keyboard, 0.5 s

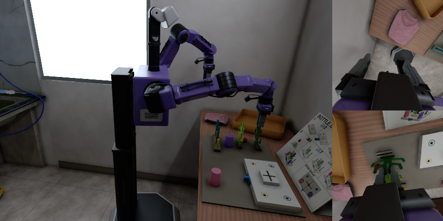R 529 474 1047, 1 100 0, -16 0 -99, 19. L 306 348 1516, 0 100 0, 3 0 -100, 94. Base. Camera 639, 1 37 93, 100 -3 0

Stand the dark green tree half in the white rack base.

R> r14 x8
